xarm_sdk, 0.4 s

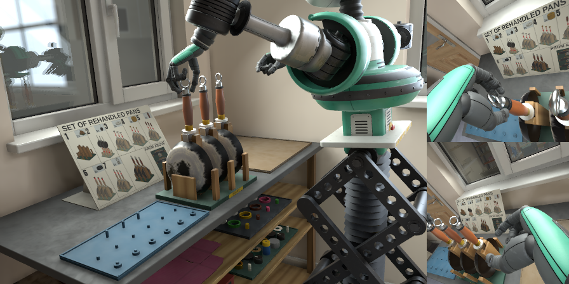R 389 -182 383, 1 88 -47, 100 -2 0, 21, tips 14 22 125, 15 72 126, 6 43 74, -10 40 66, -22 39 59. L 469 201 360, 0 -1 -100, -87 -49 1, 26, tips 15 -26 124, 23 -67 126, 6 -68 125, -10 -40 66, -21 -39 59. Base. Camera -275 1145 490, 55 -80 -25, -83 -56 -6
right.set_servo_cartesian([389.3, -182.2, 383.0, 179.8, -61.7, 89.3])
right.set_gripper_position(185)
right.move_thumb(14.3, 21.6, 124.9)
right.move_index(15.5, 71.8, 125.9)
right.move_middle(6.2, 43.2, 73.7)
right.move_ring(-9.8, 40.3, 65.7)
right.move_little(-21.5, 38.8, 59.2)
left.set_servo_cartesian([469.5, 201.5, 360.2, 179.6, -0.7, -60.4])
left.set_gripper_position(231)
left.move_thumb(15.4, -26.5, 124.0)
left.move_index(23.4, -67.5, 125.7)
left.move_middle(6.2, -67.6, 124.9)
left.move_ring(-10.0, -40.2, 66.0)
left.move_little(-21.4, -39.2, 59.4)
base.move(0.0, 0.0, 0.0)

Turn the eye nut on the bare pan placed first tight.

right.set_servo_cartesian([389.4, -182.6, 383.3, 179.8, -61.7, 89.3])
right.move_thumb(14.5, 21.8, 124.9)
right.move_index(15.4, 71.6, 125.8)
right.move_middle(6.1, 43.3, 73.9)
right.move_ring(-9.9, 40.0, 65.5)
right.move_little(-21.4, 39.6, 59.0)
left.set_servo_cartesian([469.8, 200.1, 360.2, 179.7, 0.1, -9.4])
left.set_gripper_position(173)
left.move_thumb(15.4, -30.4, 123.0)
left.move_index(23.4, -64.5, 124.7)
left.move_middle(6.2, -65.6, 123.9)
left.move_ring(-10.1, -40.0, 65.4)
left.move_little(-20.9, -39.1, 59.5)
base.move(0.0, -0.1, 0.0)
